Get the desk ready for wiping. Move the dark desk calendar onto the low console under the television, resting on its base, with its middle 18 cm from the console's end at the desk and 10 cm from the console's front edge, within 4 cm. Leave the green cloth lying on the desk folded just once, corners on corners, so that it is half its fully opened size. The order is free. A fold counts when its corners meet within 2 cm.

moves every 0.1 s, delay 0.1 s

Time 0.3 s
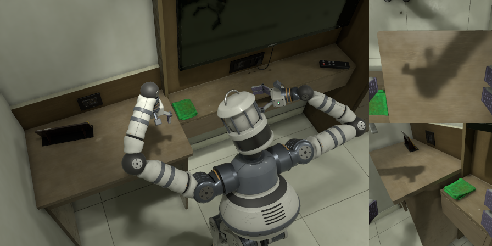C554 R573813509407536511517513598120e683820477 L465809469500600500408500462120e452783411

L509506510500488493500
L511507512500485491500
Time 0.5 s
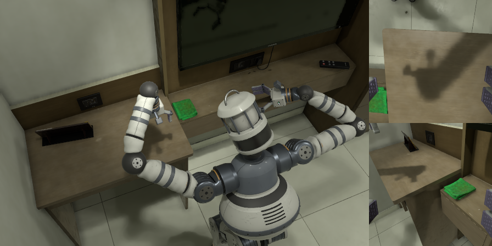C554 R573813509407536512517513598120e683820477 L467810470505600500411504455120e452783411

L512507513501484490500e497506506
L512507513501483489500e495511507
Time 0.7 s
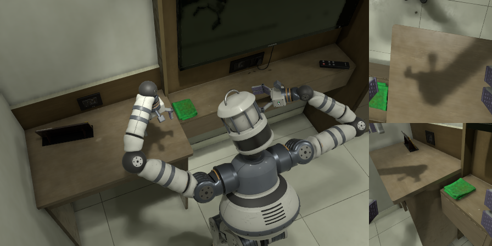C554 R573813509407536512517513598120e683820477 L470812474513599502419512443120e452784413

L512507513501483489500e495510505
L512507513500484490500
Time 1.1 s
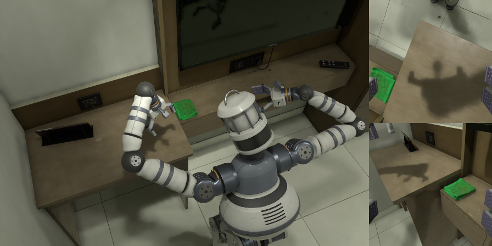C554 R573813509407536512517513598120e683820477 L475815480527596508438523425120e450788414

L512507513501484489500e494512501
L512507513500484490500e494513502
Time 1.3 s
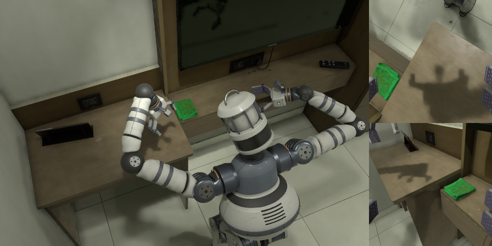C554 R573813509407536512517513598120e683820477 L478816482533594512450528418120e449790415

L512507514500483490500
L512507514501483489500
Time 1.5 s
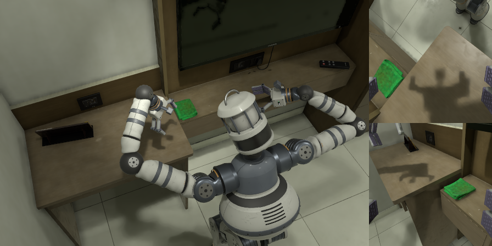C554 R573813509407536512517513598120e683820477 L480818486538591516463531412120e448792415

L512507513501484489500e494514497
L511507513500485489500e494515498
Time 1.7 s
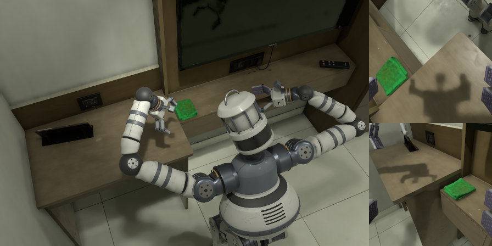C554 R573813509407536512517513598120e683820477 L483819488543588521476534409120e447794414

L511507514499485488500
L512506514499485488500
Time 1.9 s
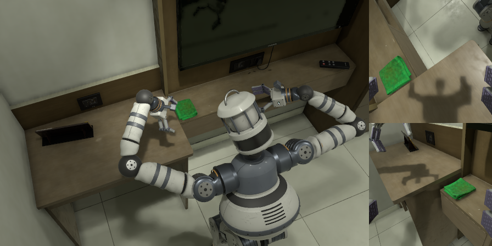C554 R573813509407536512517513598120e683820477 L485821491548584526490535407120e446796414

L513507514499485487500
L513507513498485487500
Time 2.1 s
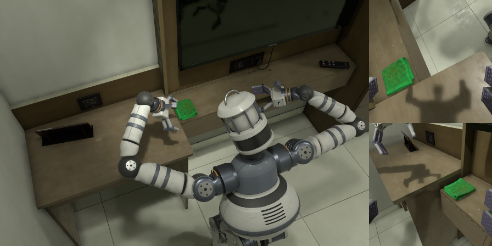C554 R573813509407536512517513598120e683820477 L487822494551581530500534406120e446797414

L512507513498486486500
L512507514498487486500
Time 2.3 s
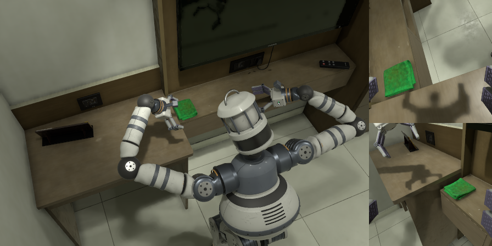C554 R573813509407536512517513598120e683820477 L491824497556575535517531407120e445799413

L512508514497487486500
L512507514497488485500
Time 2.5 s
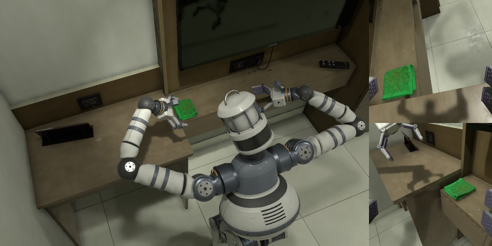C554 R573813509407536512517513598120e683820477 L493825501560570539529527408120e445800414

L512507514497488485500
L512507513497489485500
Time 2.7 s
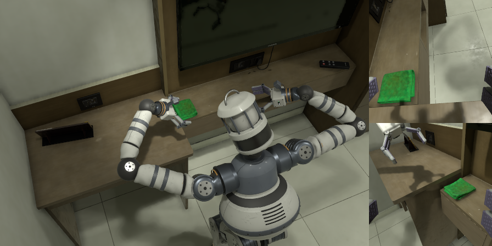C554 R573813509407536512517513598120e683820477 L496827504564564543540520411120e445802414

L512508513497489485500
L512507514496489484500
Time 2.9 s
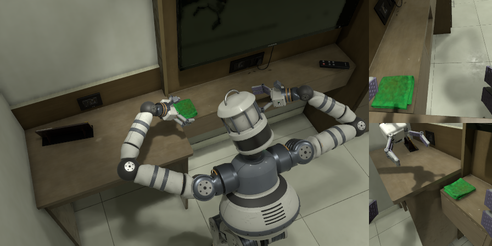C554 R573813509407536512517513598120e683820477 L499829507567557547549513414120e444803414

L511507514496489484500
L512507514497489484500
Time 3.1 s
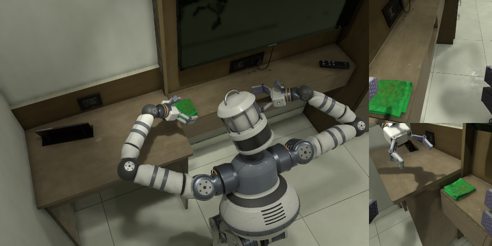C554 R573813509407536512517513598120e683820477 L501829509569553550555506417120e444804415

L512508513497488484500
L511508514496488485500
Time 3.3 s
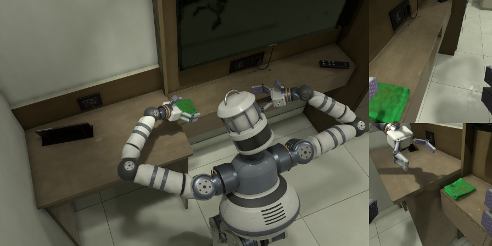C554 R573813509407536512517513598120e683820477 L504832513570544556564495423120e444807416

L510509514496487487500
L510510514497486488500
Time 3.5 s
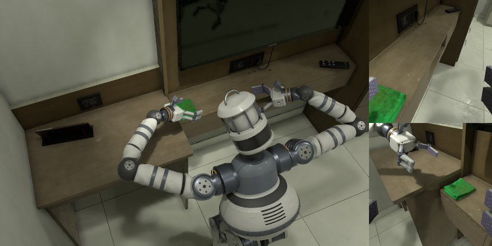C554 R573813509407536512517513598120e683820477 L506833516569539561570486430120e444807417

L509512514496484491500
L508514514495483493500
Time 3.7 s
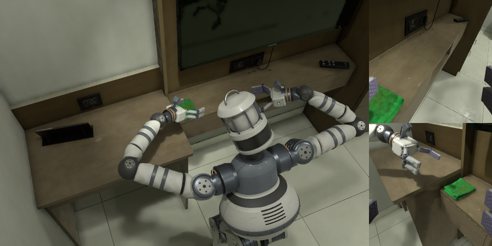C554 R573813509407536512517513598120e683820477 L508836519565536568576478439120e444806419

L507513512495482497500
L504514510495482500500
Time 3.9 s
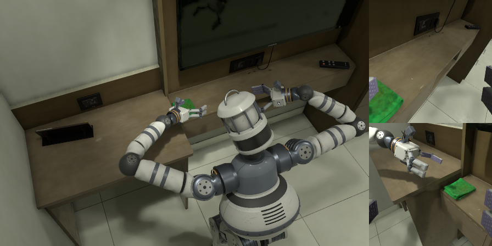C554 R573813509407536512517513598120e683820477 L510839522557536574582473450120e447799422

L500514509495482504500e531446521
L497515509494482507500e536451523
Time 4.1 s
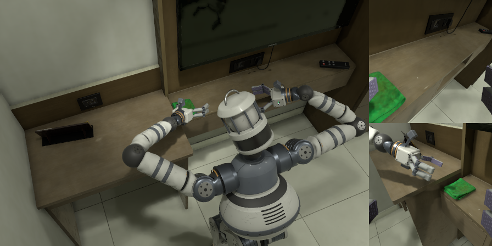C554 R573813509407536512517513598120e683820477 L510842524547539579588472462120e453789426

L495516508493482509500e540456524
L495515506494483510500e542463524
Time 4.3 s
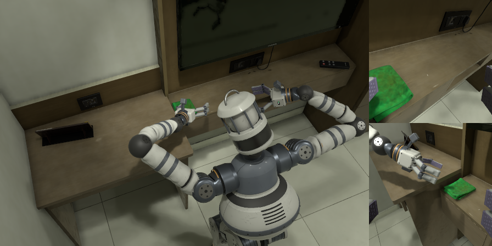C554 R573813509407536512517513598120e683820477 L509845526534546582594476475120e460780431

L496514505494483511500e543470524
L496514505493483511500e543476523
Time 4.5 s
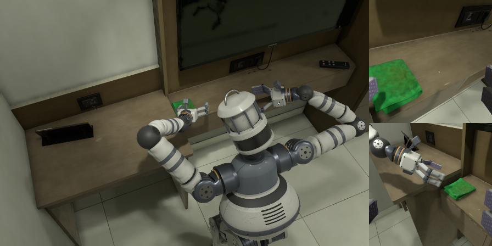C554 R573813509407536512517513598120e683820477 L508848527520551584598482488120e469774436

L496514504493484511500e542483523
L496513504493485511500e540488522
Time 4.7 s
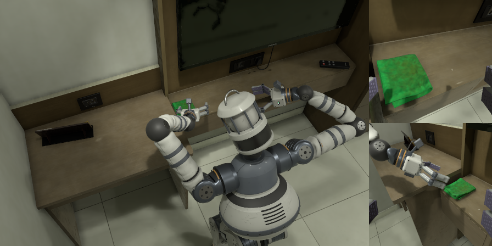C554 R573813509407536512517513598120e683820477 L507851528506556583599488501120e477770441

L497512504494487509500e533494520
L499510503495489507500e524499516
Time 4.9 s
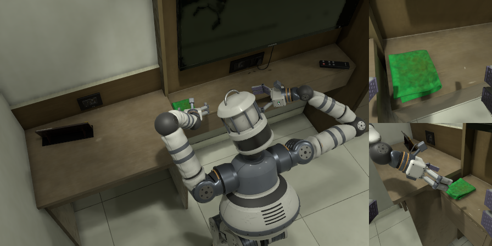C554 R573813509407536512517513598120e683820477 L506853528496559580599494509120e481769444

L500506501497493505500e514501510
Le506500504
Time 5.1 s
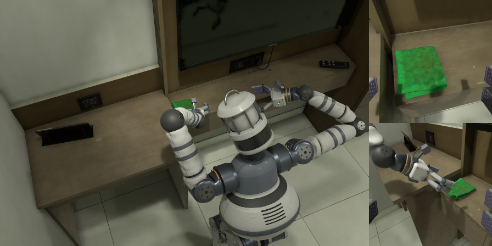C554 R573814509407536512517513598120e683820477 L506855529487561578599499517120e486769447

L500500500
hold
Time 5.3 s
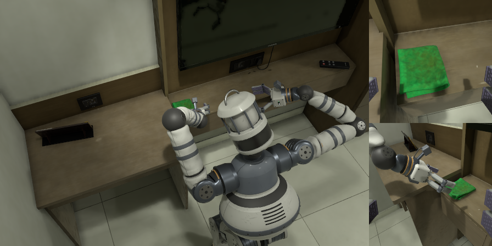C554 R573813509407536512517513598120e683820477 L506855529486562578598500518120e488769448

L500501500500500500460
L503506504499498499460
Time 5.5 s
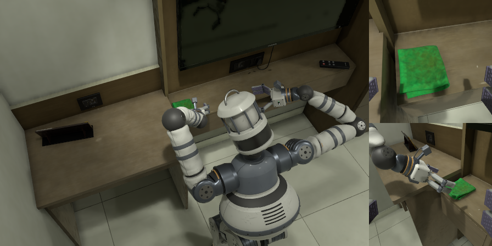C554 R573813509407536512517513598120e683820477 L506855529486562578598500518120e488769448

L508514509497494499460e508511516
L512523514495490499500e517516525
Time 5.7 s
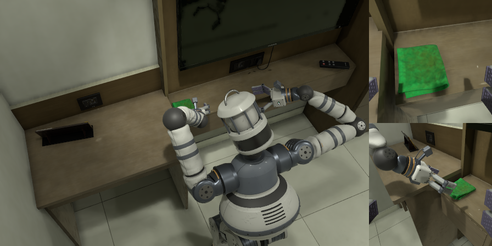C554 R573813509407536512517513598120e683820477 L507858531483563576598500522120e489771452

L515530516494488498500
L513530516494490498460
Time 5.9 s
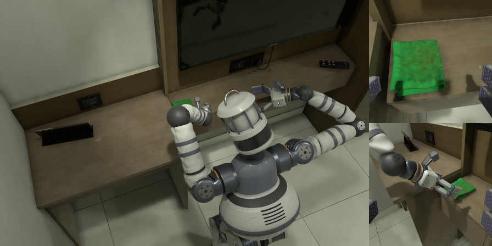C554 R573813509407536512517513598120e683820477 L510864534477567571595500531095e495775458

L508526512496494498460
L503521509498497499475
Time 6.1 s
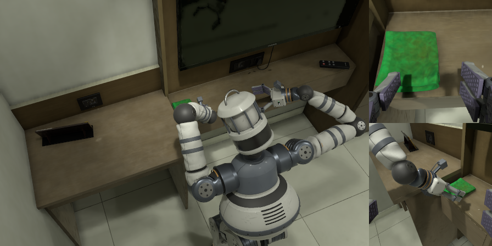C554 R573813509407536512517513598120e683820477 L512870537475570567593500536064e499780463

L499519508499499499500
L499514506
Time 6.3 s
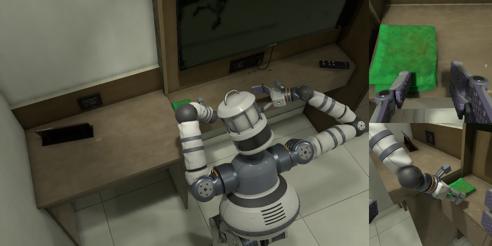C554 R573813509407536512517513598120e683820477 L512874539474570566593500537050e499783465

hold
hold
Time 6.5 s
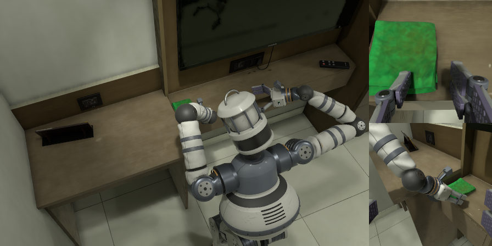C554 R573813509407536512517513598120e683820477 L512876540474571566593499537050e499785466

hold
L499500500499500500500
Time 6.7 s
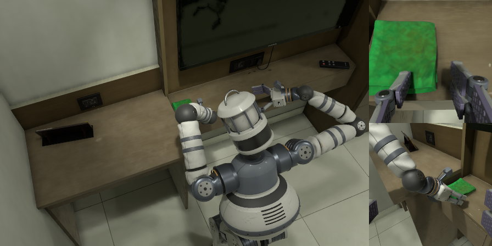C554 R573813509407536512517513598120e683820477 L512876540475570566593499536050e499785466

L499500500499500500460
L500500500500500500460
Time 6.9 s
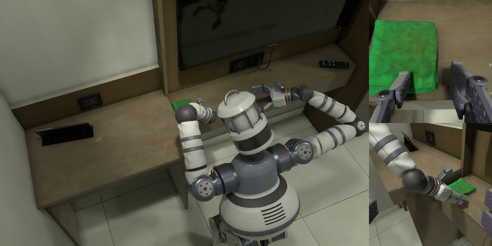C554 R573813509407536512517513598120e683820477 L511876540474571566593500537050e499784466

L500500500500500500460
hold
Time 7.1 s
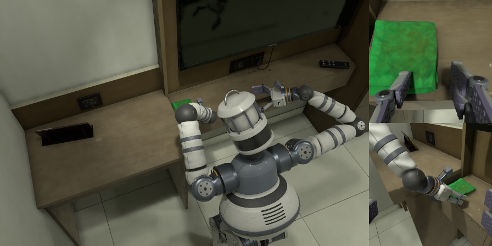C554 R573813509407536512517513598120e683820477 L512876540474571566593500537043e499784466

L500500500500500500460
L500500500500500500490
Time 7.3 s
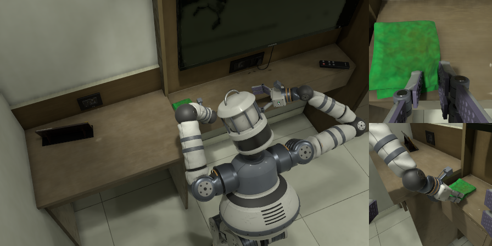C554 R573813509407536511517513598120e683820477 L511876540474571566593500537004e499784466

L500500500500500500495
hold
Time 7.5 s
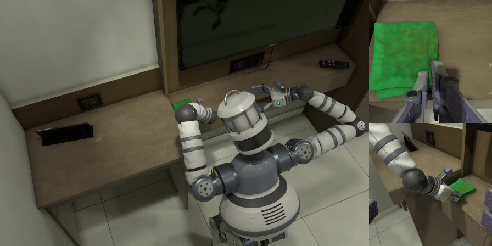C554 R573813509407536512517513598120e683820477 L511876540474571566593500537004e499784466

hold
hold
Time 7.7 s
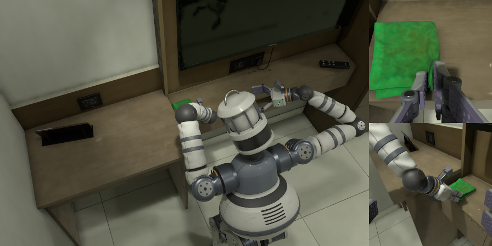C554 R573813509407536512517513598120e683820477 L511876540474571566593500537011e499784466

hold
hold
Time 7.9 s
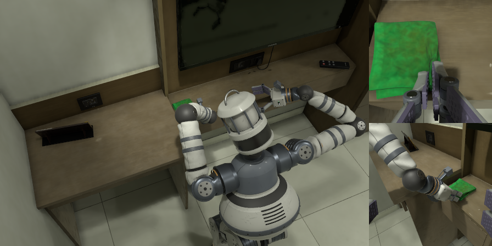C554 R573813509407536512517513598120e683820477 L511876540474571566593500537004e499784466

L499488501500500501500
L498475502501501502500
